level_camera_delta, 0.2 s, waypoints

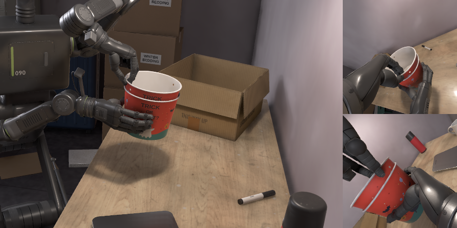R -47 523 1274, 87 4 49, 48 6 -87, 96, tips 16 -27 114, 21 120 115, 4 120 116, -13 117 116, -28 113 96. L -91 437 1263, 20 98 6, -94 21 -28, 0, tips 14 -42 123, 23 -51 125, 6 -51 125, -10 -43 56, -22 -41 51. Camera 1556, 3 39 92, 100 -9 0

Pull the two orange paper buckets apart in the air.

R500510500499500501500t498508504i500491505m500495503r501497501l500498502 L500490498500500500500t500473487i496517491m497519487r500500500l500500500
